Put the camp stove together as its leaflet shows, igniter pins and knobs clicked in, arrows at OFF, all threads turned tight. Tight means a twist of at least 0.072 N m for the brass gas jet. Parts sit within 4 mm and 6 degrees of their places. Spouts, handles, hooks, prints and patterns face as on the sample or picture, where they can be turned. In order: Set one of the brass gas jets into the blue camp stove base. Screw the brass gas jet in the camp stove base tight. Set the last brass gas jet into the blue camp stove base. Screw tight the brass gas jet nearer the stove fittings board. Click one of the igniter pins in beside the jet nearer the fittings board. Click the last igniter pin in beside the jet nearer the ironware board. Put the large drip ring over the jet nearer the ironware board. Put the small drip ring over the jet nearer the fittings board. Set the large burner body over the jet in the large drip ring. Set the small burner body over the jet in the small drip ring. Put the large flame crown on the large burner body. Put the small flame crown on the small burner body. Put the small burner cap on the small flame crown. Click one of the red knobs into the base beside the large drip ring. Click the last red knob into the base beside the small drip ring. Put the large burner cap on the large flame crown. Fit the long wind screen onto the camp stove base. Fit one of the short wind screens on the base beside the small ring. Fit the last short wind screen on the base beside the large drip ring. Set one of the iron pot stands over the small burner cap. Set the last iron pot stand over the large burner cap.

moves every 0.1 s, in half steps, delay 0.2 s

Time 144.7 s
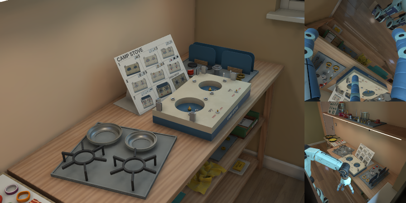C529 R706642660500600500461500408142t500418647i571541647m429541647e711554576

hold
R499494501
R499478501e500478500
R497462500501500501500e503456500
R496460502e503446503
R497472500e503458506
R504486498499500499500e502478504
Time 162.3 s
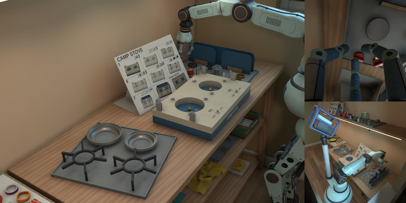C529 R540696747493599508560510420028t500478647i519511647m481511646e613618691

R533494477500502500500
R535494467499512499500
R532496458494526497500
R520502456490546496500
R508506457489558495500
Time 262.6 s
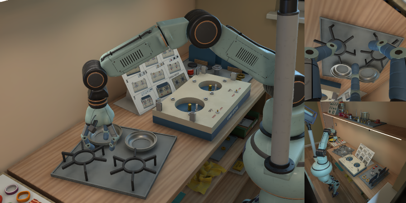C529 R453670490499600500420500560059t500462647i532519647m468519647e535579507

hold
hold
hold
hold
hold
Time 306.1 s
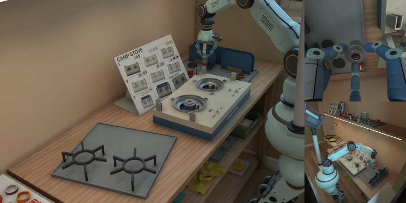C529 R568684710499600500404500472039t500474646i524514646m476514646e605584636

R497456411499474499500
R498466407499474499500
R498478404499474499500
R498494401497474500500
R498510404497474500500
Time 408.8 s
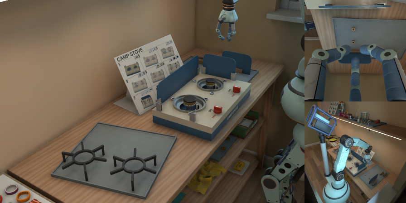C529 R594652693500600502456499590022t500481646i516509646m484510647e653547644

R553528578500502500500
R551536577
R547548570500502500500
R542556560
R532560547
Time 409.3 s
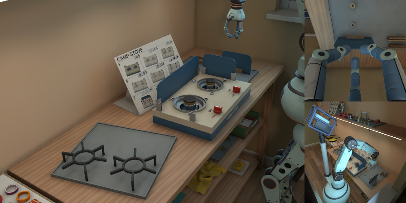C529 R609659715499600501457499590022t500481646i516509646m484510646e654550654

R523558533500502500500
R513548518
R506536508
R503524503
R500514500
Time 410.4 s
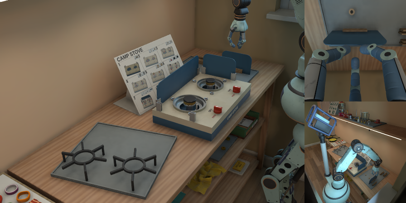C529 R616677725499600500458500591022t500481646i516509646m484510646e650557668

R499540499
R497546500501500499500
R499542501
R500536500t500505500i496498500m503498500
R503524500
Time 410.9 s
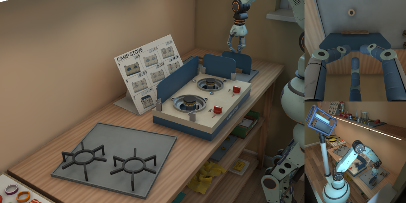C529 R616683725500600500458500591022t500481646i516509646m484510646e647560672

R501512501t500505500i496498500m503498500
R500504500t500505500i496498500m504498500
Rt500505500i496498500m504498500
Rt500505500i496498500m504498500
Rt500505500i496497500m504498500
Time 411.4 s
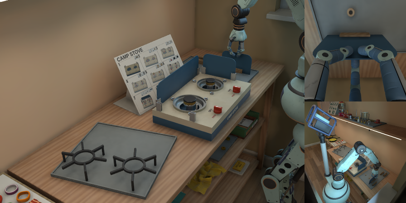C529 R616690725500600501458499591012t500487647i512507646m487508646e645563674

Rt500500499i496497500m500499500
Rt500499500i495497500m499500500
Rt500501499i497498499m501499499
Rt500508497i492496495m509494495
Rt500514493i486492489m517490490
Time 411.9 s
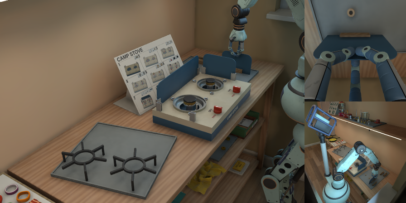C529 R616690725500600501458499591005t500490647i508504647m489507647e645563674

R500490500t500517491i481489485m521488486
R500476500
R500458500
R499442499
R497428494
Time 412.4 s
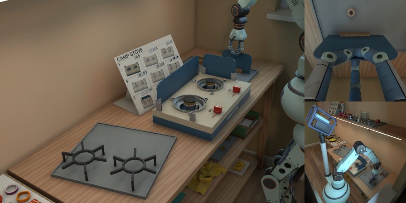C529 R616688725500600500458500591000t500494646i506503646m491505646e646562673

R494416489
R485410478499494499500
R478412468499488499500
R471416455500478500500
R465424447499468501500
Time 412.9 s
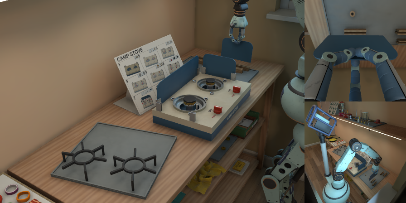C529 R614668722500600501457500590000t500494646i506503646m491505646e652554663

R461434437497454500500
R458440432499444499500
R455448426500436500500
R453454425499432501500
R453460422497430500500
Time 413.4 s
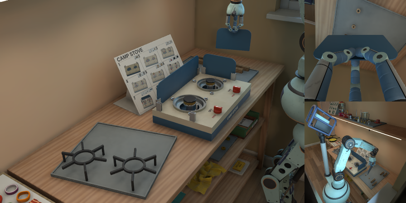C529 R604648707500600500428500569000t500494646i506503646m491505646e656547648

R454466420497430500500
R456472416499430501500
R456476413499428501500
R456482410499428501500
R457488412499430501500
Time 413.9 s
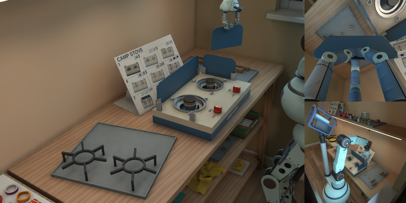C529 R592638685500600500400500510000t500494646i506503646m491505646e660544639

R459494410499430501500
R459500410499430501500
R456506410499430501500
R451510412497430500500
R450512413497428500500
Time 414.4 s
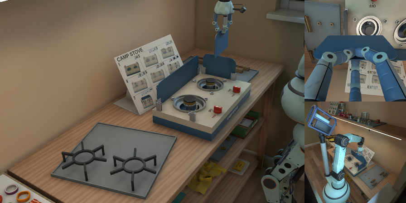C529 R581635662499600500413499450000t500494646i506503646m491505646e659544634

R447514416497430503500
R446518418499430504500
R443518421500430503500
R439518422499430501500
R439518422499432501500
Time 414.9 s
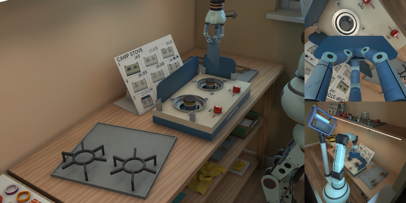C529 R566639636499600499470499405000t500494646i506503646m491505646e649547631

R438518424500438503500
R438518426499448504500
R438520426497458503500
R436520425499470501500
R435522426499484501500
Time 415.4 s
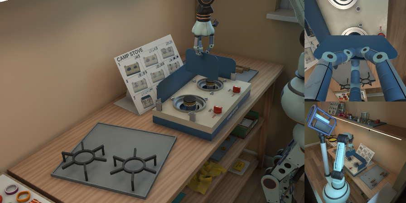C529 R551643616499600499526499403000t500494646i506503646m491505646e632554625

R436524428499492501500
R436524431
R436526433
R444530440
R452530449
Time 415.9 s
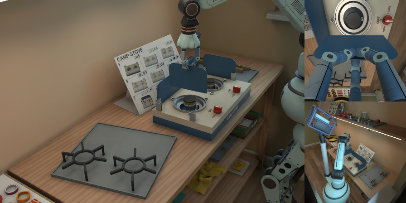C529 R532650594499600498545498411000t500494646i506503646m491505646e615568615

R467526463
R478524476
R488518489
R494510494
R499504499
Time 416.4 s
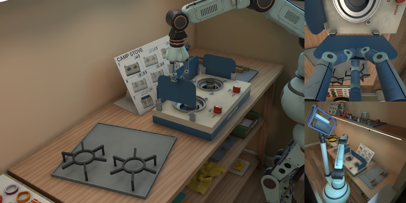C529 R521658581499600498545498411000t500494646i506503646m491505646e604583607

hold
hold
R500498500
hold
hold
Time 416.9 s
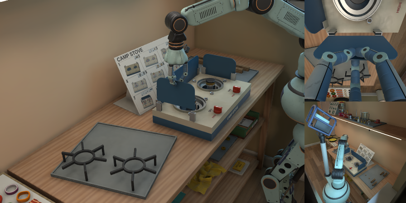C529 R520660580499600497545498411000t500494646i506503646m491505646e603584607

R499504501499500499500
R497508506496500496500
R497512506
R499514501
R499512501
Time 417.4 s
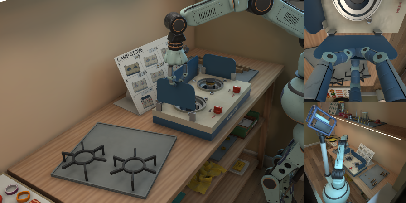C529 R520661580499600497545497411000t500494646i506503646m491505646e602585607

R497508503
R499506501502502504500
R504508498503500506500
R507508496503500506500
R506508497
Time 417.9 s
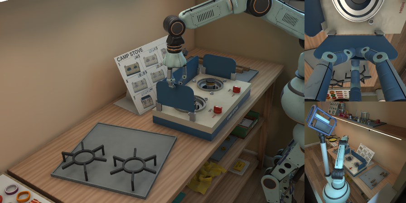C529 R519664581499600496544497410000t500494646i506503646m491505646e602586607

R503504497501500501500
hold
R500498500
hold
hold
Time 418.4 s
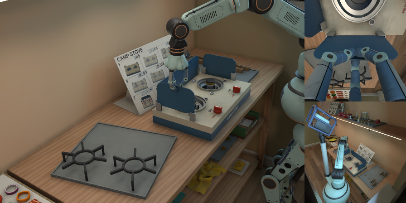C529 R520666581497600498545499411000t500494646i506503646m491505646e603584607

hold
R501506499
R501516499501500501500
R501524499
R503526500
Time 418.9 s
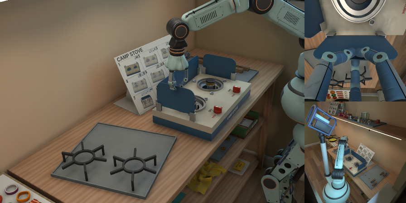C529 R520667581497600498545500411000t500494646i506503646m491505646e603584607

R500522500
R499518501
R500512500
R501506501
R500502500
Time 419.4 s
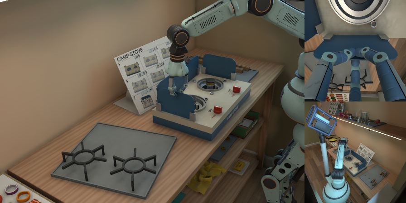C529 R520673581496600498545500411000t500494646i506503646m491505646e602586606

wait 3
Rt500507496i491494494m510494494
R500500500t500501500i499500500m501500500
Rt500498500i502501500m498501500
R500498500t500496500i503502500m497502500
R500490500t500491500i507504500m493504500
